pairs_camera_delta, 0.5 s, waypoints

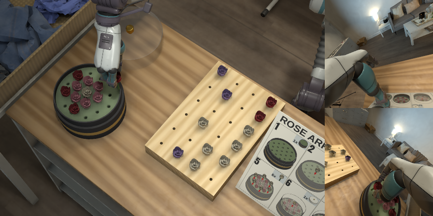R -133 -91 1440, 3 47 88, -24 86 -45, 16, tips 22 32 153, 23 80 155, 9 56 78. L 417 257 1143, 3 45 89, 30 -85 43, 119, tips 21 13 152, 30 -130 154, 6 -130 154. Camera 1441, -3 -45 -89

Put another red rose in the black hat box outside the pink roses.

R: position x=-62 y=-51 z=+32 rotation rx=+0.9 ry=+8.1 rz=+16.0 grip=-15 thumb thumb_x=+1 thumb_y=+11 thumb_z=-2 index index_x=+2 index_y=-11 index_z=-3 middle middle_x=+0 middle_y=+0 middle_z=+0 | L: position x=+0 y=+0 z=+0 rotation rx=+0.0 ry=+0.1 rz=+0.0
